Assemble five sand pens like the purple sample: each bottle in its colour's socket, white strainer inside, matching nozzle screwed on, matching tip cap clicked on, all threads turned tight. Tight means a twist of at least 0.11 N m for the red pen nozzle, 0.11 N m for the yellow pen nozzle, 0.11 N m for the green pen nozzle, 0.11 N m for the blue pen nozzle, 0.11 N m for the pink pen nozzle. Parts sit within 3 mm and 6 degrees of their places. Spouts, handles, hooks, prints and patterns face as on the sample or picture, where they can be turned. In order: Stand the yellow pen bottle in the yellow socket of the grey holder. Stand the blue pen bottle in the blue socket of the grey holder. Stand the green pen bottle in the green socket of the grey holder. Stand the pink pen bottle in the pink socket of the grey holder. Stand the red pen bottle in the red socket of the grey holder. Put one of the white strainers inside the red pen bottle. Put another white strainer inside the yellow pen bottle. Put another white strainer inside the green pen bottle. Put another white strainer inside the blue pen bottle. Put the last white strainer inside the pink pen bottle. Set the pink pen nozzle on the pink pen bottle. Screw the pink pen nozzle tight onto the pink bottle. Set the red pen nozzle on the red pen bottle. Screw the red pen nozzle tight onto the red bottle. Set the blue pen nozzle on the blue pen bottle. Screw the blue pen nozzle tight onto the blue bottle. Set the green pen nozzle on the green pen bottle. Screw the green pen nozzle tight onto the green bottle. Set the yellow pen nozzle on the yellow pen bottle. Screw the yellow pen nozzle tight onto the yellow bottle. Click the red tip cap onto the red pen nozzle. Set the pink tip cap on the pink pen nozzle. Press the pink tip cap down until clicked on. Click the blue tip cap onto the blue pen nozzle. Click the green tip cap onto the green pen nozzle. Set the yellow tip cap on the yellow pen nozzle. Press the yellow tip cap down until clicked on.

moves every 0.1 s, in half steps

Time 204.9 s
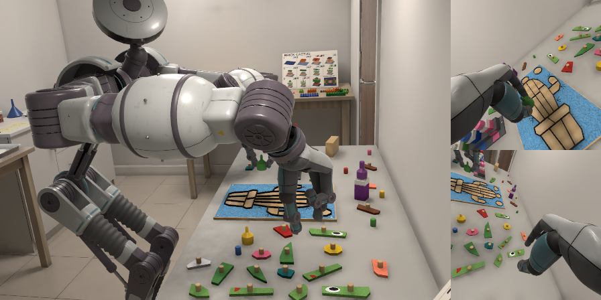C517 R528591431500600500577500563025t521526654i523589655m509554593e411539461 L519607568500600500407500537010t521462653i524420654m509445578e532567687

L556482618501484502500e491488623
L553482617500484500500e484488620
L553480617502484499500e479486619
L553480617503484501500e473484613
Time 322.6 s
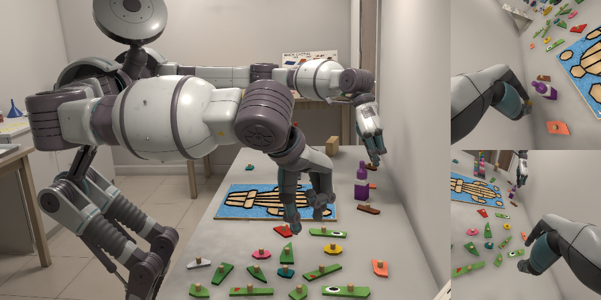C517 R528591431500600500577500563025t521526654i523589655m509554593e411541461 L603609562521598500503500600000t521458653i524428655m508446584e533558679

L465448592
L460466607501504502500m500500496e493484622
L456478616e485486629
L454488620499504503500e478496629
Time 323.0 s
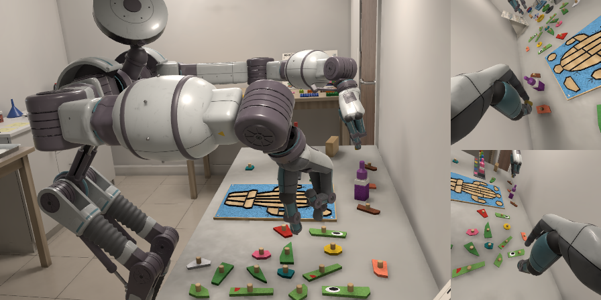C517 R528591431500600500577500563025t521526654i523589655m509554593e411541461 L594602583522598499505500600000t521458653i524428655m509446580e532554703

L452494621500504504500t503488497m500498498e470502627
L452496621502504503500e464504621
L452496621501504502500e459502617
L452494621501504502500e454502613
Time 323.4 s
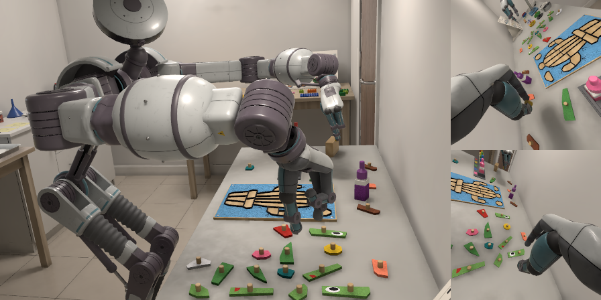C517 R528591431500600500577500563025t521526654i523589655m509554593e411540461 L585601606522598498507500600001t521458653i524428655m509444578e525555727

L453494623501504502500e447502612
L454494620499504503500e445498605
L454496620500504504500
L452494621502504503500
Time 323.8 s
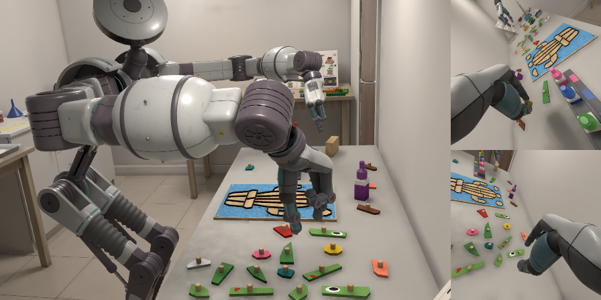C517 R528591431500600500577500563025t521526654i523589655m509554593e411541461 L575599630521598498510500600001t521458653i524428655m509444578e513554750

L452494621501504502500
L452496621501504502500e423492592
L454498620501504502500
L457496613501504502500
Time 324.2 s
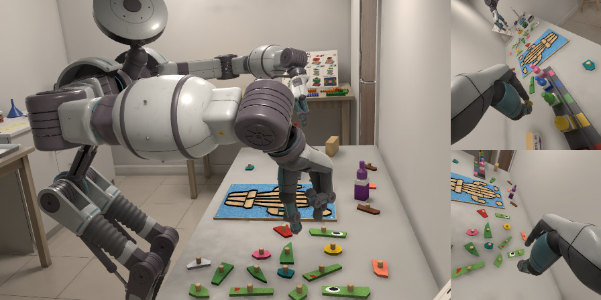C517 R528591431500600500577500563025t521526654i523589655m509554593e411541461 L565598654521598497513500599001t521458653i524428655m509444578e497554769

L461500601
L472508576
L483514548
L493510523
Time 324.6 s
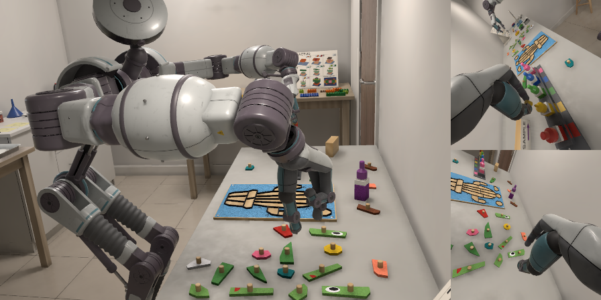C517 R528591431500600500577500563025t521526654i523589655m509554593e411541461 L560599667521598497513500599001t521458653i524428655m509444578e485554779

hold
L500502500
hold
hold
hold
